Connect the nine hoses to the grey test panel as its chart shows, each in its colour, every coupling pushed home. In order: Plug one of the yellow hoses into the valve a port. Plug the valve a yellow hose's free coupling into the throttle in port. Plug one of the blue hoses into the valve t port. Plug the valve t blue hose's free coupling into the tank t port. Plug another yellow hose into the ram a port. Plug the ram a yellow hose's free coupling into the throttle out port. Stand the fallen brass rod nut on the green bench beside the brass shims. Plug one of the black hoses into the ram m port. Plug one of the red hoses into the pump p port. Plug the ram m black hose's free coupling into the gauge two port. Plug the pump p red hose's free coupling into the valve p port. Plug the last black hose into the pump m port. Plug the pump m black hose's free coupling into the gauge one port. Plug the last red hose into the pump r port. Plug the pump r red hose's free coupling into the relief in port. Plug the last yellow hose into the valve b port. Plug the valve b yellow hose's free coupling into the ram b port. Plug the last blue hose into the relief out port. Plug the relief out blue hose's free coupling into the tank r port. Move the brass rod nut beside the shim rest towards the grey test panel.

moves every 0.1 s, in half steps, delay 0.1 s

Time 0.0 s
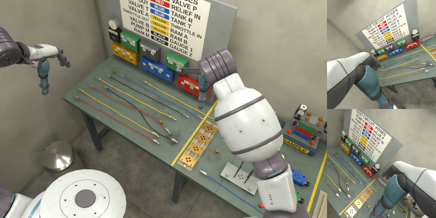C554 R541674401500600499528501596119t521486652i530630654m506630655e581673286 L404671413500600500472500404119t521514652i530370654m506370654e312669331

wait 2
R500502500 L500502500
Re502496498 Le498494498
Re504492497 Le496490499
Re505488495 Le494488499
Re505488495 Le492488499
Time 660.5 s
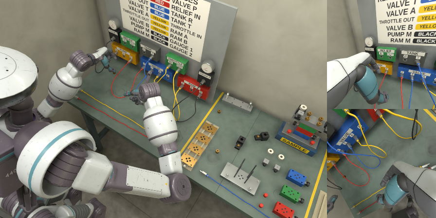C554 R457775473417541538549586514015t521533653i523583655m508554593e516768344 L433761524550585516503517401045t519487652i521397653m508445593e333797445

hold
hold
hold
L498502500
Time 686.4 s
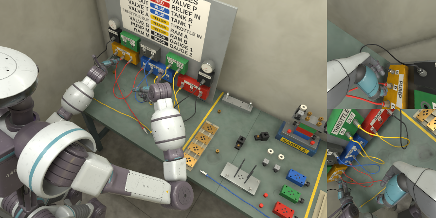C554 R471760468419535546547587516016t522532653i523583655m509555593e517767336 L427790560567519572563436457037t522471653i533413654m509413654e341804427

L500502502
L503502504
L513502506503500504500
L524504512505500507500
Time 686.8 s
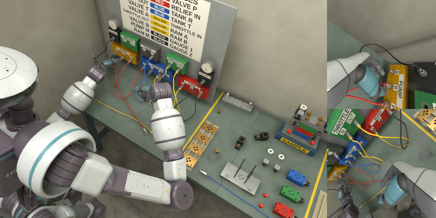C554 R471760468419535546547587516016t522532653i523583655m509555593e517767336 L427790560567519572564436457037t522471653i533413654m509413654e341804428

L531506517505500507500
L531508519505500505500e519492519
L525508518503500504500e515494518
L517506516
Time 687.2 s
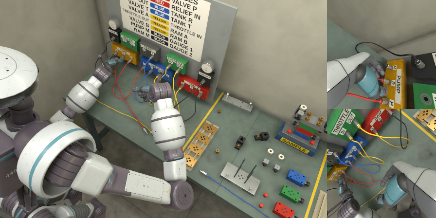C554 R471760468419535546547587516016t522532653i523583655m509555593e517767336 L432791564566519572566440455037t522471653i533413654m509413654e345803431

hold
hold
hold
R500500500
L500500502i500501500m500501500
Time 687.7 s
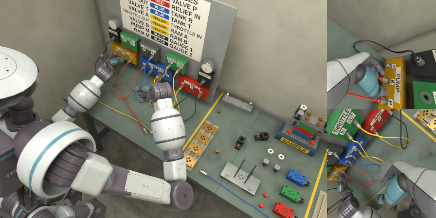C554 R471760468419535546547587516016t522532653i523583655m509555593e517767336 L435792566566520572567441455037t522471653i533413654m509413654e347803432

Lt500497500i500504500m500504500
hold
Li500504500m500504500
Lt500497500i500504500m500504500
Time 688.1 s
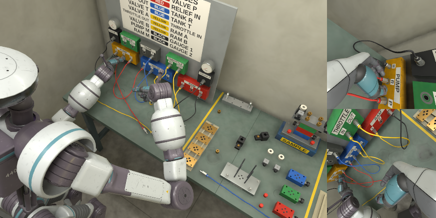C554 R471760468419535546547587516016t522532653i523583655m509555593e517767336 L435792566566520572567441455031t522468653i533417654m509417654e347802433

Li500504500m500504500
Li500504500m500504500
Lt500497500i500504500m500504500
Li500504500m500504500
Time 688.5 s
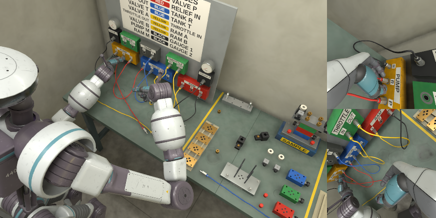C554 R471760468419535546547587516016t522532653i523583655m509555593e517767336 L435792566566520572567441455024t522466653i533421654m509422654e347802433

Lt499497500i500499500m500504500
Lt499497501m501504501
Lt500497501m501504501
Lt500496500m500505500
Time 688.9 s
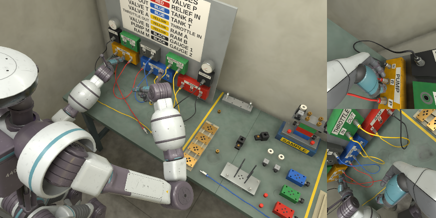C554 R471760468419535546547587516016t522532653i523583655m509555593e517767336 L435792566566520572567441455018t521462653i534421655m509427655e347802433

Lt500494500m500507499
Lt500494500m500507499
Lt500495500
Lt500495500
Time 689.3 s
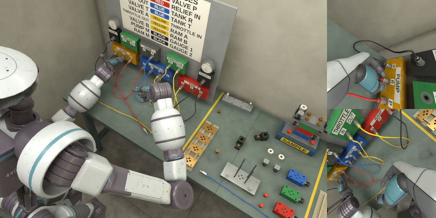C554 R471760468419535546547587516016t522532653i523583655m509555593e517767336 L435792566566520572567441455009t521456654i534421655m509433655e347802433

Lt501492497i500504499m499504498
Lt502480492i499510497m498510495
Lt503472487i498514495m498514492
Lt502480492i498513496m499507496
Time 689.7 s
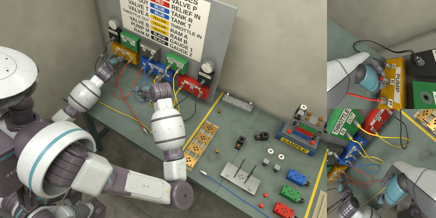C554 R471760468419535546547587516016t522532653i523583655m509555593e517767336 L435792566566520572567441455003t522452652i534421654m508437653e347802433

Lt502487495i498512496m500504498
Lt502492498i498510498m500501500
hold
Lm500502499
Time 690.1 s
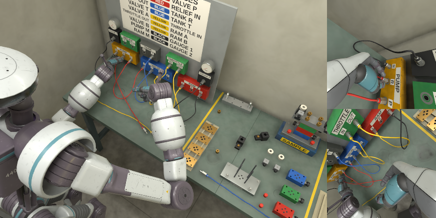C554 R471760468419535546547587516016t522532653i523583655m509555593e517767336 L435792566566520572567441455000t521450652i534421655m508440652e348802433

Lt502490497m500503499
Lt501495499i499505499m500501500
Lt500500499i500499500m500499500
Lt500501500
Li500499500m500498500
Lt500501500
